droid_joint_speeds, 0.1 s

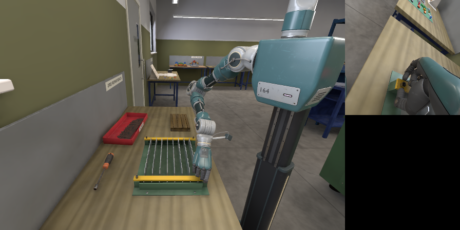R joints -1 58 -55 128 16 -42 20, 277 -96 41, 0 -2 -100, 65 76 -1, 10, tips 17 29 106, 18 65 108, 6 44 74, -10 40 66, -21 39 59. Torso joints 877. Base. Camera 676 290 553, -48 -79 -38, -86 51 2

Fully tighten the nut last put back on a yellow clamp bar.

[0.00, 0.00, 0.00, 0.00, 0.00, 0.00, 0.00, 0.95, 0.001, 0.053, -0.003, 0.001, -0.049, 0.001, 0.000, 0.000, 0.000, 0.000, 0.000, 0.000, 0.000, 0.000, 0.000, 0.000, 0.000, 0.000, 0.00]
